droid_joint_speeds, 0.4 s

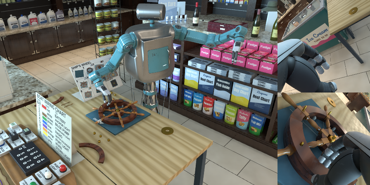R joints -36 5 65 118 70 -82 -62, 127 -481 60, 1 -2 -100, 97 23 1, 26, tips 14 25 124, 21 65 125, 5 66 125. L joints 67 48 -27 69 83 -95 -43, 539 379 329, 0 0 -100, -59 81 0, 30, tips 15 -24 124, 21 -69 125, 4 -70 125. Torso joints 425. Base. Camera 1634 -1116 991, -76 46 -47, 53 85 -3

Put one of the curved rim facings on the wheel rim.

[0.00, 0.00, 0.00, 0.00, 0.00, 0.00, 0.00, 0.73, -0.001, -0.051, 0.013, -0.001, 0.030, 0.009, 0.000, 0.023, 0.008, 0.00, 0.00, 0.00, 0.00, 0.00, 0.00, 0.00, 0.68, 0.000, 0.000, 0.000, 0.000, 0.000, 0.000, 0.000, 0.000, 0.000, 0.000, 0.000, 0.000, 0.000]
